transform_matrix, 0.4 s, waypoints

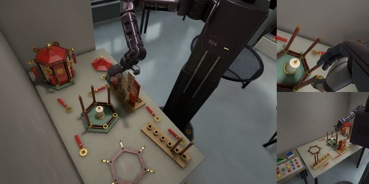R 421 -352 277, 6 2 -100, 65 -76 2, 25, tips 13 20 104, 20 58 105, 5 58 105, -9 34 56, -18 33 50. Base. Camera 853 -21 910, -57 -25 -78, -54 83 12
matrix: 0.761 0.645 0.061 0.421 0.646 -0.764 0.019 -0.352 0.059 0.025 -0.998 0.277; gripper: 0.025; thumb: 0.013 0.020 0.104; index: 0.020 0.058 0.105; middle: 0.005 0.058 0.105; ring: -0.009 0.034 0.056; little: -0.018 0.033 0.050
base: 0.000 0.000 0.000

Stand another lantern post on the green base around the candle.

matrix: 0.405 0.914 0.035 0.429 0.913 -0.406 0.024 -0.212 0.036 0.022 -0.999 0.275; gripper: 0.026; ring: -0.009 0.034 0.055; little: -0.017 0.033 0.049
